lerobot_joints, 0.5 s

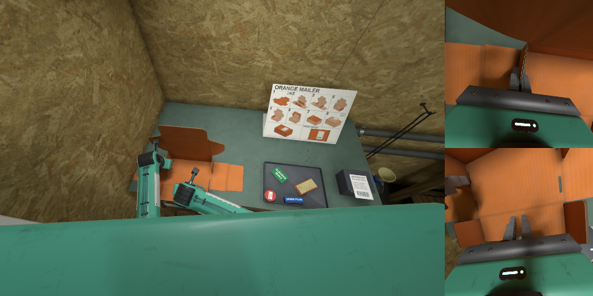R joints 11 -3 -64 83 -10 -73 80, 409 146 42, 42 13 -90, -17 -96 -22, 13. L joints 3 -4 9 88 4 -69 -22, 555 263 26, 38 -8 -92, -20 -98 0, 3. Torso joints 924. Base. Head -3 58. Camera 120 -4 852, 54 -3 -84, -5 -100 0
{"right_j1.pos": 11.4, "right_j2.pos": -2.9, "right_j3.pos": -64.3, "right_j4.pos": 83.0, "right_j5.pos": -10.4, "right_j6.pos": -73.3, "right_j7.pos": 79.6, "right_grip.pos": 11, "left_j1.pos": 2.8, "left_j2.pos": -4.5, "left_j3.pos": 9.5, "left_j4.pos": 88.2, "left_j5.pos": 3.8, "left_j6.pos": -68.7, "left_j7.pos": -22.5, "left_grip.pos": 2, "t1.pos": 924.4, "forward.pos": 0.0, "left.pos": 0.0, "turn_left.pos": 0.0, "pan.pos": -2.9, "tilt.pos": 57.6}

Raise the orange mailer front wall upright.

{"right_j1.pos": 2.2, "right_j2.pos": -5.0, "right_j3.pos": -72.0, "right_j4.pos": 76.4, "right_j5.pos": -37.2, "right_j6.pos": -59.8, "right_j7.pos": 102.5, "right_grip.pos": 0, "left_j1.pos": 3.1, "left_j2.pos": -4.4, "left_j3.pos": 9.6, "left_j4.pos": 86.2, "left_j5.pos": 3.6, "left_j6.pos": -68.0, "left_j7.pos": -22.4, "left_grip.pos": 0, "t1.pos": 923.6, "forward.pos": -0.1, "left.pos": 0.1, "turn_left.pos": 0.0, "pan.pos": -2.8, "tilt.pos": 57.6}
